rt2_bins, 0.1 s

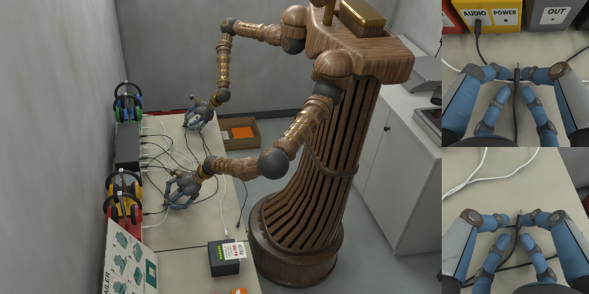R 622 -321 37, 68 -15 -72, -65 -58 -49, 33, tips 0 -26 179, 27 0 179, 0 27 179, -27 0 179. L 758 268 36, 69 -2 -72, 49 -72 49, 33, tips 0 26 179, 26 0 179, 0 -27 179, -27 0 179. Base. Camera 723 1539 1381, -12 -76 -63, -99 15 1

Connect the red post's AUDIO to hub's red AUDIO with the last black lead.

0 132 125 126 128 128 114 219 128 132 128 125 128 128 128 124 128 132 128 127 132 126 127 128 127 119 218 128 125 128 124 128 128 128 132 128 132 128 128 128 128 128
